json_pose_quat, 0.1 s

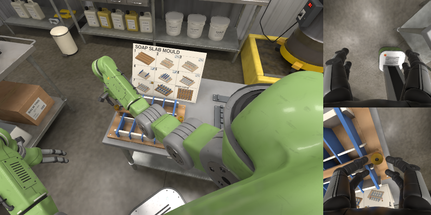R 633 -112 99, 0 0 -100, 89 45 0, 39, tips 19 -27 146, 18 28 146, -18 28 146, -18 -28 147. L 478 269 128, 0 0 -100, 0 -100 0, 126, tips 18 74 147, 18 -74 147, -18 -74 147, -18 74 147. Base. Head -33 55. Camera 95 -39 773, 48 -31 -82, -55 -84 0
{"right": {"position": [0.633, -0.112, 0.099], "rotation": [0.000, 0.526, 0.851, 0.002], "gripper": 0.039, "thumb": [0.019, -0.027, 0.146], "index": [0.018, 0.028, 0.146], "middle": [-0.018, 0.028, 0.146], "ring": [-0.018, -0.028, 0.147]}, "left": {"position": [0.478, 0.269, 0.128], "rotation": [0.000, 1.000, 0.000, -0.001], "gripper": 0.126, "thumb": [0.018, 0.074, 0.147], "index": [0.018, -0.074, 0.147], "middle": [-0.018, -0.074, 0.147], "ring": [-0.018, 0.074, 0.147]}, "base": [0.000, 0.000, 0.000], "head": [-0.579, 0.964]}

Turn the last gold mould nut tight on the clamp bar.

{"right": {"position": [0.626, -0.113, 0.129], "rotation": [0.000, 0.525, 0.851, 0.001], "middle": [-0.018, 0.027, 0.146]}, "left": {"position": [0.478, 0.268, 0.128]}}
